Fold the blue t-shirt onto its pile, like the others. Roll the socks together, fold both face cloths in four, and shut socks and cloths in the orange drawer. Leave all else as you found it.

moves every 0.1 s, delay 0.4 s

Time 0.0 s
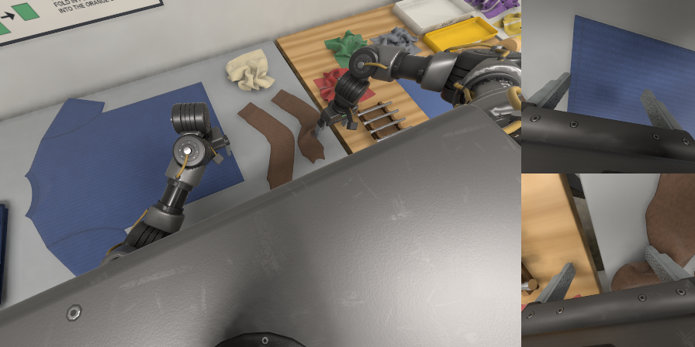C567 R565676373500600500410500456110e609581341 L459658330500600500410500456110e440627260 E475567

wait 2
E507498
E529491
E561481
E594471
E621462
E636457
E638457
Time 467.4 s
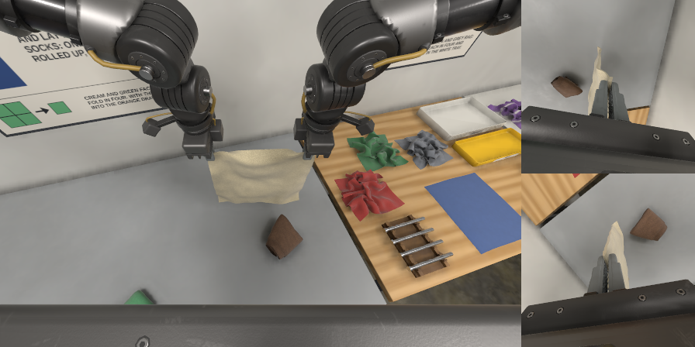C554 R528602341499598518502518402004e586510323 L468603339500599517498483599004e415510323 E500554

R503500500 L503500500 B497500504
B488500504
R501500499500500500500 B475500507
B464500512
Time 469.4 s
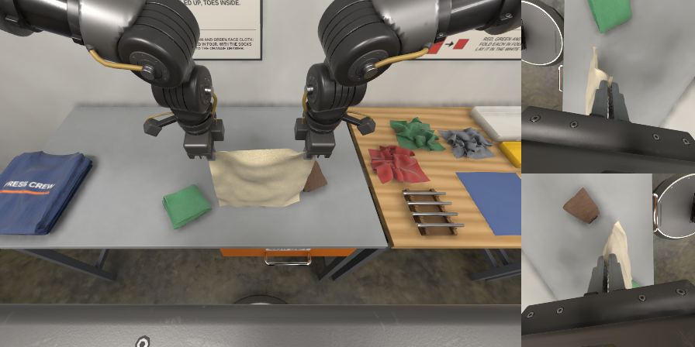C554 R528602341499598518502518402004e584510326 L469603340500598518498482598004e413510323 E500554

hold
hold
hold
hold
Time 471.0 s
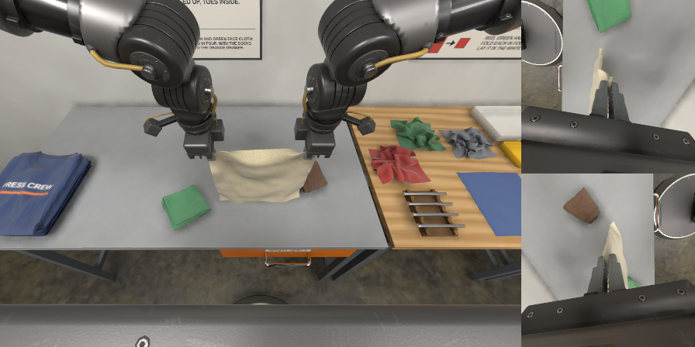C554 R528602341499598518502518402004e584510324 L469603339500599517498483599004e413510322 E500554

hold
hold
hold
hold
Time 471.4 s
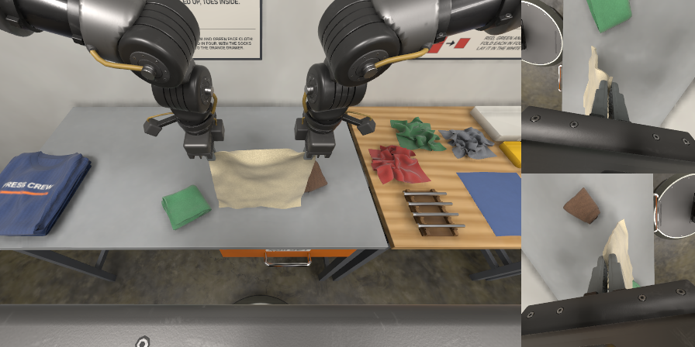C554 R528602341499598518502518402004e584510324 L469603339500599517498483599004e413510322 E500554

hold
hold
hold
hold
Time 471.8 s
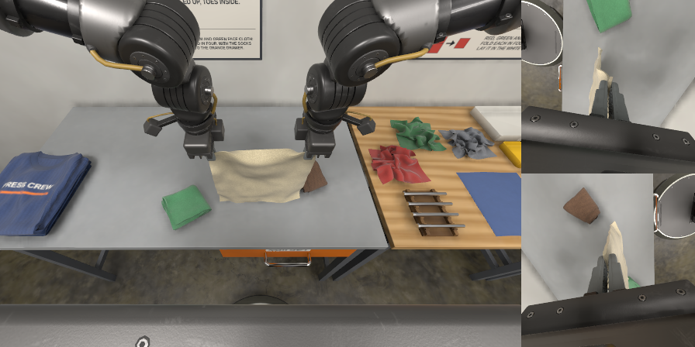C554 R528602341499598518502518402004e584510324 L469603339500599517498483599004e413510322 E500554

hold
hold
hold
hold
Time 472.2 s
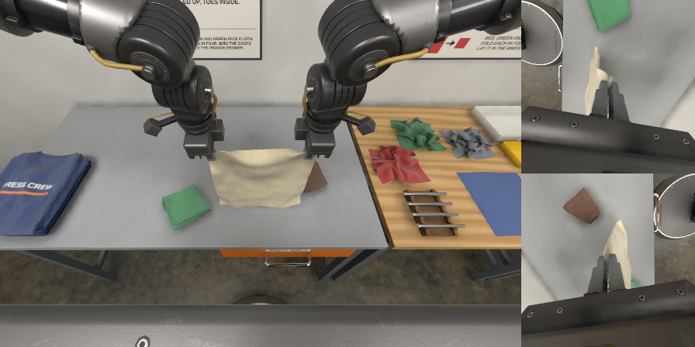C554 R528602341499598518502518402004e584510324 L469603339500599517498483599004e413510322 E500554

hold
hold
hold
hold
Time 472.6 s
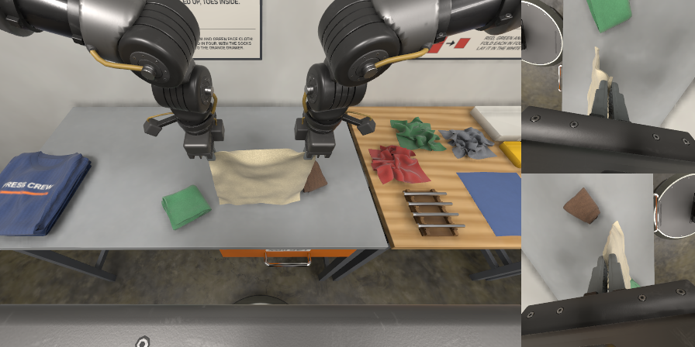C554 R528602341499598518502518402004e584510324 L469603339500599517498483599004e413510322 E500554

hold
hold
hold
hold
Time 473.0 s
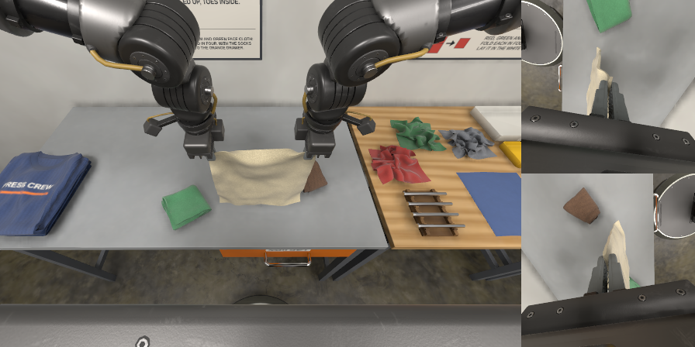C554 R528602341499598518502518402004e584510324 L469603339500599517498483599004e413510322 E500554

hold
hold
hold
hold
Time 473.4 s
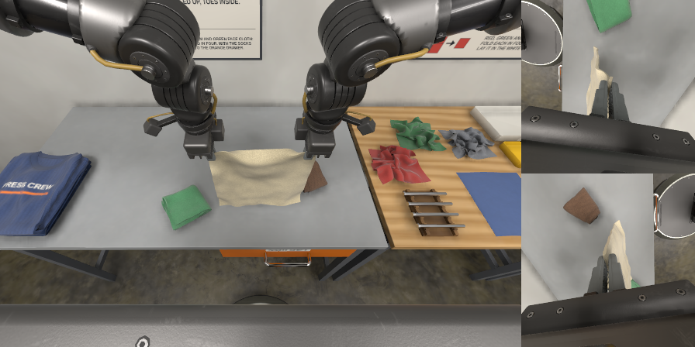C554 R528602341499598518502518402004e584510324 L469603339500599517498483599004e413510322 E500554

hold
hold
hold
hold
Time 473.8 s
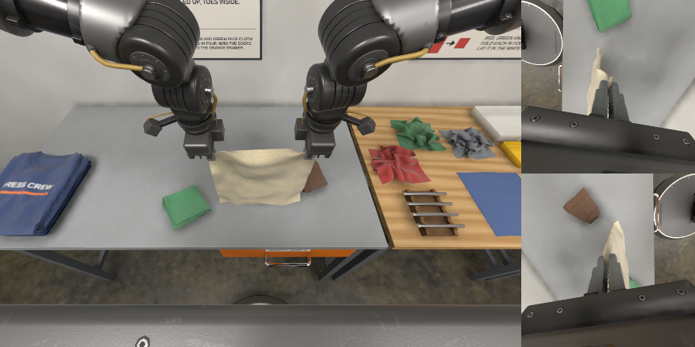C554 R528602341499598518502518402004e584510324 L469603339500599517498483599004e413510322 E500554

hold
R498508492498500500500 L497507492499500500500
R496516484497500500500 L494514485497500500500
R496519484497500500500 L494517484496500500500
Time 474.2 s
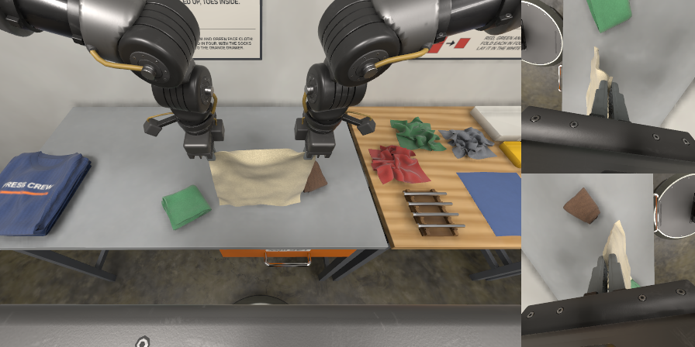C554 R528602341499598518502518402004e584510324 L469603339500599517498483599004e413510322 E500554

R497518487496499499500 L495517487496500500500
R499517490496499500500 L498517489497500500500
R500516492497500500500 L500516492498500500500
R501516493498500500500 L501515494498500500500
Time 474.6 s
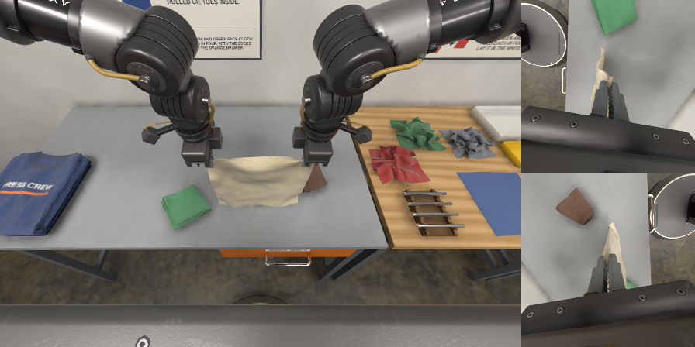C554 R527607336499599515501515401004e583512326 L467607335500599515498485599004e412512322 E500554

R500515495498500500500 L500515495497499500500
R500515500 L500515500
R500515505499500500500 L500515505
R500516508 L500516508
